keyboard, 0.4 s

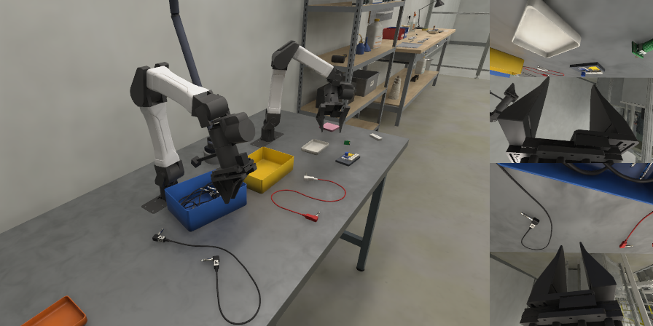R -52 499 712, 29 91 -28, 48 11 87, 30. L 371 541 1276, -5 63 -78, 100 3 -4, 75. Camera 1474, -1 48 88, 100 1 0

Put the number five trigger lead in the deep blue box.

R> d25 f15 s78 k8 e24 l12
